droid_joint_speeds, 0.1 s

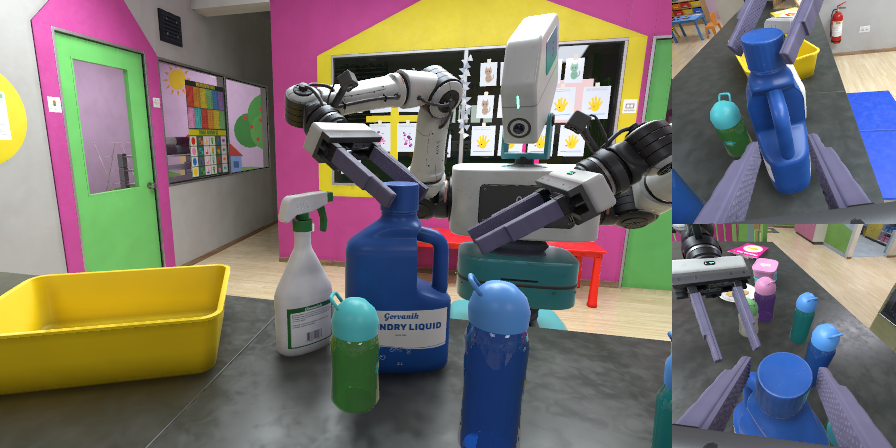R joints 146 -10 128 86 85 104 -111, 530 -237 275, 40 75 -53, 88 -47 0, 76. L joints 129 20 -119 88 -6 34 -57, 502 -120 206, 11 -85 -52, -99 -13 0, 55. Torso joints 375. Camera 1149 -171 358, -94 -26 -21, -26 96 -1

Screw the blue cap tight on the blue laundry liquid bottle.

[-0.12, -0.17, -0.18, -0.54, -0.40, 0.07, 0.27, 0.41, 0.00, -0.01, 0.00, -0.01, 0.00, 0.00, 0.00, 0.57, 0.000]
